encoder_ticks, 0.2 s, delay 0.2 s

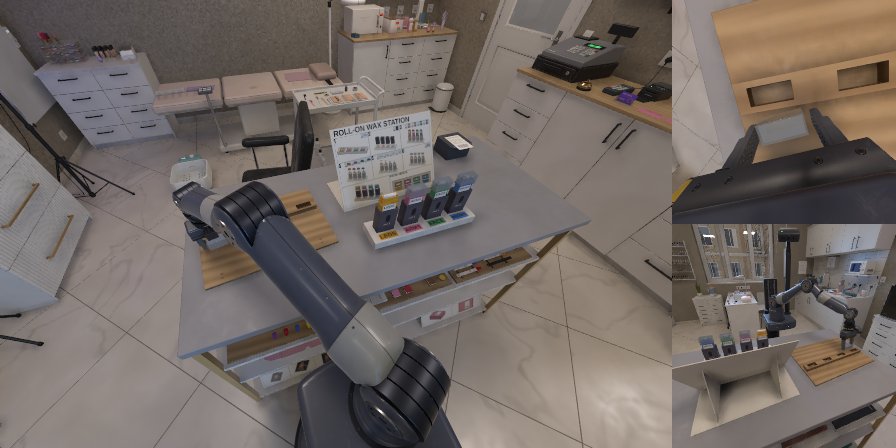R joints -31 68 41 -4 61 20, 644 337 911, 17 4 -98, 21 -98 0, 73. Torso joints 551. Base. Head -18 48. Camera 17 130 1575, 64 -21 -74, -32 -95 0
1695,2824,2512,2005,2748,2280,73,551,0,0,2048,1838,2590

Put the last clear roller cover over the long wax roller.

1695,2824,2511,2007,2747,2279,29,551,0,0,2048,1838,2590
